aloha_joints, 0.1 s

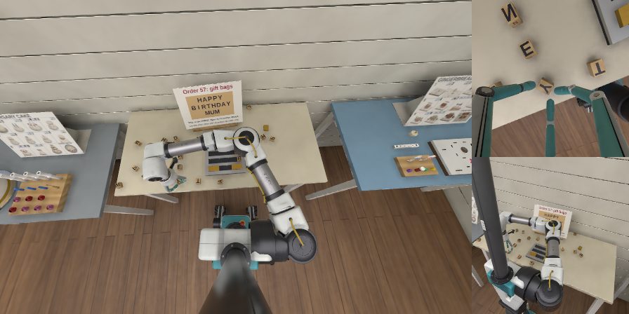R joints 102 -21 -90 82 -88 87 63, 301 316 43, 6 4 -100, -77 -64 -7, 32, tips 0 -38 200, 13 7 200, -13 8 200. Torso joints 280. Base. Camera 116 1 919, 36 0 -93, 1 -100 0
[1.778, -0.365, -1.578, 1.433, -1.527, 1.514, 1.108, 0.19, 0.000, -0.038, 0.200, 0.013, 0.007, 0.200, -0.013, 0.008, 0.200, 0.280, 0.000, 0.000, 0.000]

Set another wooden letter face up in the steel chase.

[1.758, -0.358, -1.600, 1.444, -1.542, 1.495, 1.094, 0.19, 0.000, -0.038, 0.200, 0.013, 0.007, 0.199, -0.013, 0.007, 0.200, 0.280, 0.000, 0.000, 0.000]
